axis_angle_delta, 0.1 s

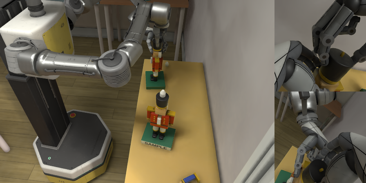R 573 174 275, 0 -1 -100, -2 100 -1, 41, tips 13 19 134, 26 77 135, 7 77 135, -11 46 60. L 571 182 212, 20 -81 -55, -97 -24 0, 37, tips 14 -24 134, 26 -77 135, 7 -77 135, -11 -45 61. Base. Camera 689 -835 899, -16 70 -70, 98 21 -1

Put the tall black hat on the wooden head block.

right position: -0.2 0.1 -0.2; rotation: 0.02 0.00 -1.00 25.0; gripper: 2.6; thumb: 0.0 1.9 -0.3; index: -0.2 -1.1 -0.2; middle: 0.0 -0.8 -0.2; ring: 0.0 -0.1 0.1
left position: 0.1 0.0 0.0; rotation: -0.25 -0.40 0.88 0.1; gripper: 2.2; thumb: 0.4 -4.0 -1.5; index: -0.2 2.1 -0.6; middle: -0.1 2.0 -0.7; ring: 0.0 -0.1 -0.1
base: 0.0 0.0 0.0
